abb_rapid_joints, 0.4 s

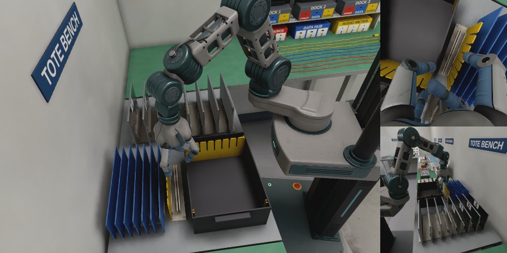R joints 22 -64 21 102 -2 58 56, 496 203 150, -1 1 -100, 98 -21 -2, 0, tips 0 -37 157, 69 0 158, 0 -23 110, -68 0 157. Torso joints 591. Base. Camera 347 710 795, 13 -70 -70, -99 -12 -7
MoveAbsJ [21.9,-64.2,20.9,101.7,-1.7,57.6,55.7], vmax, fine, tool0;
g_MoveTo 0.0;
Set_thumb [0.0,-36.8,157.2];
Set_index [69.0,0.0,158.1];
Set_middle [0.0,-22.8,110.0];
Set_ring [-68.3,0.0,157.4];
Set_torso [591.4];
Set_base [0.0,0.0,0.0];

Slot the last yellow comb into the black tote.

MoveAbsJ [17.5,-60.1,26.9,92.1,-0.9,61.2,38.2], vmax, fine, tool0;
Set_thumb [0.0,-36.9,157.2];
Set_index [68.6,0.0,158.1];
Set_ring [-68.4,0.0,157.9];
